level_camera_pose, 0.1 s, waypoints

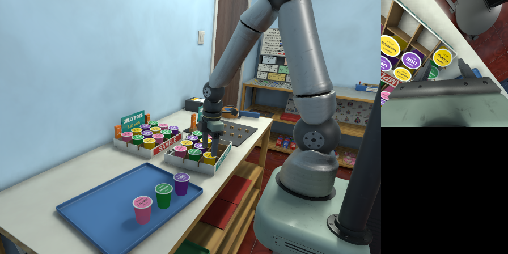R 88 405 845, 0 100 0, 37 0 -93, 69. Base. Camera 1262, 1 35 94, 100 -4 0
R522601461500600500537500407069 B500500500

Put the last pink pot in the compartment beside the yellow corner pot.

R512593448500600500536500407069 B500499500
